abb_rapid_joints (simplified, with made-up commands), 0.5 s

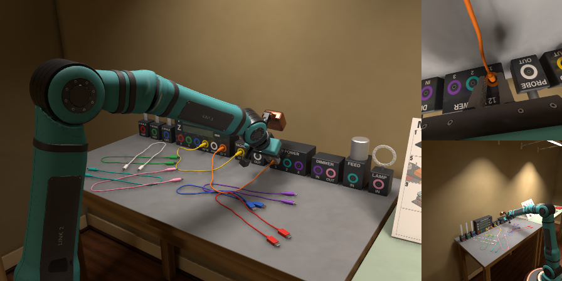R joints -7 9 106 23 23 -30, 853 138 47, 65 24 -72, -34 94 0, 21. Camera 23 -783 561, 50 80 -34, 84 -54 -3
MoveAbsJ [-7.4,8.6,106.4,23.0,23.3,-30.4], v10, fine, tool0;
g_MoveTo 21.2;

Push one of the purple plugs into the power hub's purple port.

MoveAbsJ [-7.4,4.3,108.8,13.5,22.2,-17.6], v80, fine, tool0;
